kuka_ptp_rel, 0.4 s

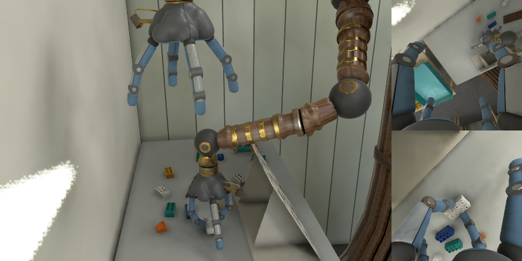R joints -63 57 104 83 122 74 158, 650 -92 34, 0 0 -100, 99 -13 0, 26, tips 0 -22 178, 141 0 161, 0 23 178, -142 0 161. L joints 32 98 -83 82 97 -98 141, 773 154 551, 0 0 -100, 0 -100 0, 195, tips 0 110 179, 110 0 179, 0 -110 179, -110 0 179. Torso joints 485. Camera 964 912 769, -25 -90 -37, -96 28 -5

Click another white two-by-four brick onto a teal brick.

R: PTP_REL {A1 -0.44, A2 1.69, A3 -1.71, A4 6.19, A5 -0.42, A6 5.04, A7 -6.55}
R: GRIP(10.5)
R: SET_thumb({thumb_x 0.0, thumb_y 2.3, thumb_z -0.9})
R: SET_index({index_x -10.2, index_y 0.0, index_z 6.3})
R: SET_middle({middle_x -0.8, middle_y -2.0, middle_z -0.1})
R: SET_ring({ring_x 9.0, ring_y 0.0, ring_z 6.3})
L: PTP_REL {A1 -0.06, A2 0.04, A3 0.01, A4 -0.06, A5 0.02, A6 -0.04, A7 0.01}
